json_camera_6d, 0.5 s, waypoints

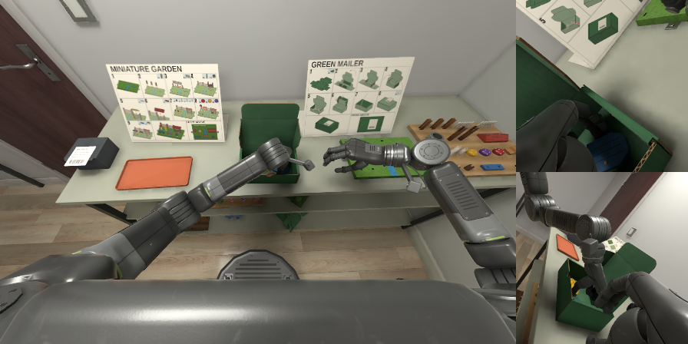R 244 -20 561, -47 33 82, -81 -52 -26, 36, tips 14 21 124, 24 73 126, 6 72 125, -10 40 66, -22 39 60. L 95 -19 686, 1 55 84, -36 78 -51, 55, tips 15 -12 124, 24 -81 125, 6 -81 125, -10 -41 63, -21 -39 57. Base. Head 0 55. Camera 1382, 0 -55 -84
{"right": {"position": [0.244, -0.020, 0.561], "rotation": [-0.342, 0.787, -0.514, -0.815, -0.521, -0.256], "gripper": 0.036, "thumb": [0.014, 0.021, 0.124], "index": [0.024, 0.073, 0.126], "middle": [0.006, 0.072, 0.125], "ring": [-0.010, 0.040, 0.066], "little": [-0.022, 0.039, 0.060]}, "left": {"position": [0.095, -0.019, 0.686], "rotation": [0.934, 0.296, -0.200, -0.357, 0.782, -0.510], "gripper": 0.055, "thumb": [0.015, -0.012, 0.124], "index": [0.024, -0.081, 0.125], "middle": [0.006, -0.081, 0.125], "ring": [-0.010, -0.041, 0.063], "little": [-0.021, -0.039, 0.057]}, "base": [0.000, 0.000, 0.000], "head": [-0.001, 0.960]}

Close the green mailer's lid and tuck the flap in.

{"right": {"position": [0.244, -0.020, 0.561], "rotation": [-0.342, 0.787, -0.513, -0.815, -0.520, -0.256], "gripper": 0.037, "thumb": [0.015, 0.022, 0.124], "index": [0.024, 0.073, 0.126], "middle": [0.006, 0.072, 0.125], "ring": [-0.010, 0.040, 0.066], "little": [-0.021, 0.040, 0.059]}, "left": {"position": [0.095, -0.027, 0.674], "rotation": [0.934, 0.296, -0.200, -0.357, 0.782, -0.511], "gripper": 0.055, "thumb": [0.015, -0.012, 0.124], "index": [0.023, -0.081, 0.125], "middle": [0.006, -0.082, 0.125], "ring": [-0.010, -0.040, 0.066], "little": [-0.021, -0.039, 0.059]}, "base": [0.000, 0.000, 0.000], "head": [0.000, 0.959]}
